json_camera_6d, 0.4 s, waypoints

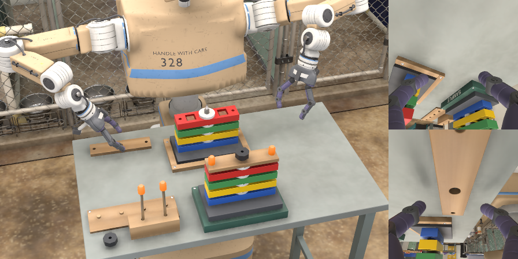R -243 29 1948, 58 55 61, -20 -63 75, 76, tips 0 -47 146, 0 46 146. L 310 -64 1908, -26 90 35, 75 42 -52, 70, tips 0 44 146, 0 -43 147. Base. Camera 2168, -1 -77 -64
{"right": {"position": [-0.243, 0.029, 1.948], "rotation": [-0.794, 0.552, 0.254, -0.196, -0.628, 0.753], "gripper": 0.076, "thumb": [0.000, -0.047, 0.146], "index": [0.000, 0.046, 0.146]}, "left": {"position": [0.310, -0.064, 1.908], "rotation": [0.611, -0.127, 0.782, 0.747, 0.420, -0.515], "gripper": 0.070, "thumb": [0.000, 0.044, 0.146], "index": [0.000, -0.043, 0.147]}, "base": [0.000, 0.000, 0.000]}

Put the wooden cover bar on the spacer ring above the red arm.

{"right": {"position": [-0.248, 0.036, 1.954], "rotation": [-0.787, 0.559, 0.262, -0.194, -0.627, 0.755], "gripper": 0.077, "thumb": [0.000, -0.046, 0.146], "index": [0.000, 0.047, 0.146]}, "left": {"position": [0.310, -0.064, 1.908], "rotation": [0.610, -0.128, 0.782, 0.747, 0.420, -0.515], "gripper": 0.069, "thumb": [0.000, 0.043, 0.147], "index": [0.000, -0.042, 0.147]}, "base": [0.000, 0.000, 0.000]}
